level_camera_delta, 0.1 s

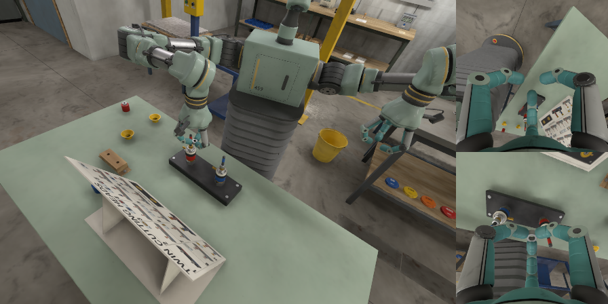R -43 478 497, 0 100 -1, -63 0 78, 13, tips 0 -15 132, 13 7 132, -13 7 132. L 489 370 456, -1 100 0, 40 1 -92, 29, tips 0 22 133, 19 -11 132, -20 -11 132. Base. Camera 685, 10 71 70, 99 -13 0

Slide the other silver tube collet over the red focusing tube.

R484501558501500500487t500505497i491496494m509496494 L500500500500500500499t500500500i500500500m500500500 B500500500
